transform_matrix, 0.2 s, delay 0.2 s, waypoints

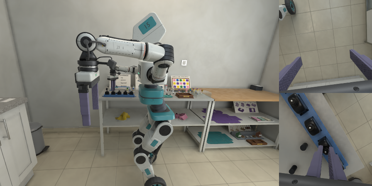R 398 -380 83, 0 0 -100, 65 76 0, 15. L 386 600 244, 0 0 -100, 0 100 0, 128. Base. Camera 254 1079 469, -11 -96 -28, -99 10 4
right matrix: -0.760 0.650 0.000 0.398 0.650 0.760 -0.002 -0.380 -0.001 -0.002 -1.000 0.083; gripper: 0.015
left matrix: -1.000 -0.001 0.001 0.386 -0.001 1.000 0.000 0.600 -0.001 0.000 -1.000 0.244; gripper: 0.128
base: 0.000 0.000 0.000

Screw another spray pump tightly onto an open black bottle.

right matrix: -0.943 0.334 0.001 0.398 0.334 0.943 -0.002 -0.380 -0.001 -0.002 -1.000 0.080; gripper: 0.000
left matrix: -1.000 0.000 0.000 0.386 0.000 1.000 0.000 0.600 0.000 0.000 -1.000 0.244
base: -0.001 0.000 0.000
